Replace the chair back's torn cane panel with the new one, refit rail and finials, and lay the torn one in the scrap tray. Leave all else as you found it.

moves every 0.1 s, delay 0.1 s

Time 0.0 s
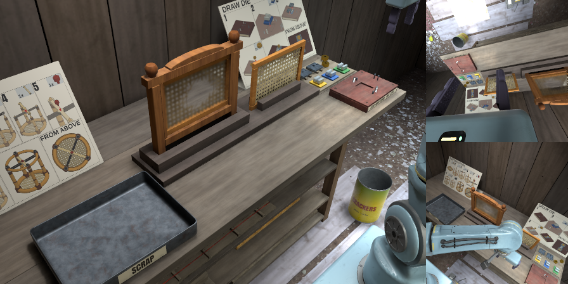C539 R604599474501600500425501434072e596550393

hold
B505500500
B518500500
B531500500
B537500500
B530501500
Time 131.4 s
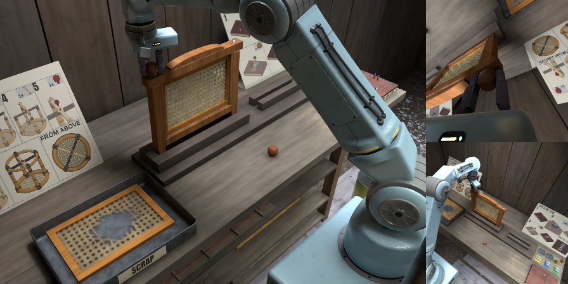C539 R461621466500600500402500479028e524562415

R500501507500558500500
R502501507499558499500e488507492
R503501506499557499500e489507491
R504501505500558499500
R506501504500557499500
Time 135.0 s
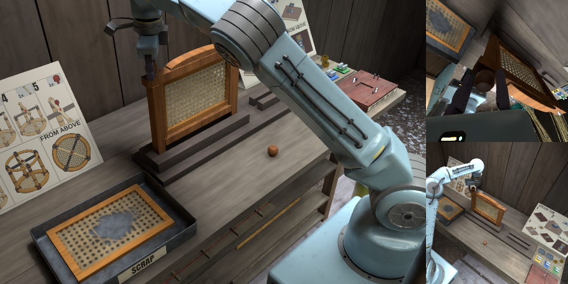C539 R463621472500600500476500597042e515569408

R492500494500442501500
R493500493501442500500e505496504
R495500491501443500500
R497500489500443500500
R500500491500443500500
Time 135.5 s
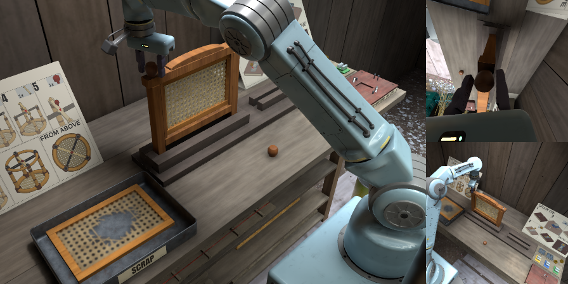C539 R460621468500600500403500523042e519566411

R502500491500443500500
R504499490500443501500
R506500491500443501500
R507500494501444501500
R508500495501444500500
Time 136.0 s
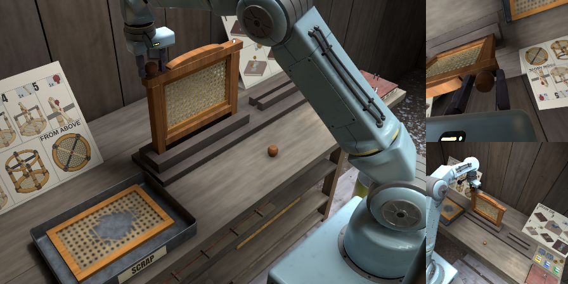C539 R461621463500600500434500425042e527560414

R509500497500445500500
R509500499500446500500
R510500501500446501500
R509500502500446501500
R508499504500447501500e510497507
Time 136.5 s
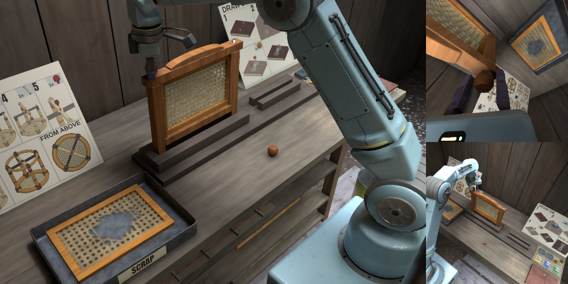C539 R466621462500600500532500405042e534556418

R507500506500448500500
R506500507500448500500
R505500508500449501500
R503500508500449501500
R500500507500457500500
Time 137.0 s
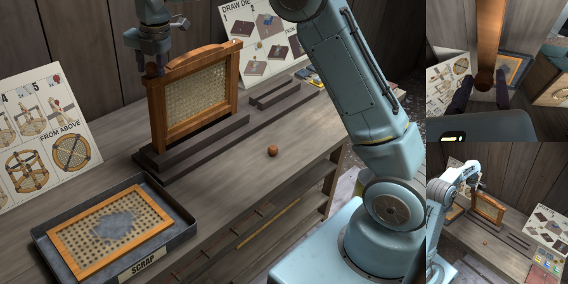C539 R470621465500600500597500474042e538557424

R496500505500469500500
R495500502500482501460
R498500501500493501460
R500500501500498500460
hold
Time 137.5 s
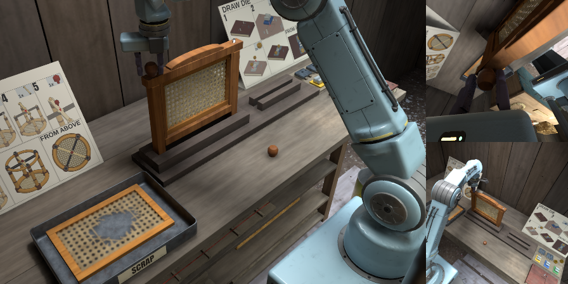C539 R468621467500600500599501515030e538558427

hold
hold
R500500499500508500500
R500500498500521500500
R500500496500534499500
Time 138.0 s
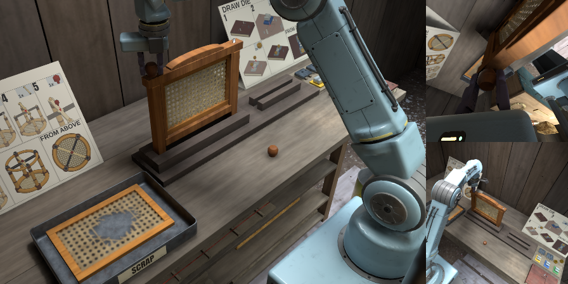C539 R468621467500600500600500506029e538558426

R499500495500544499500
R498500494500550499500
R497501495500552499500
R496501495499552499500
R496501496499553499500
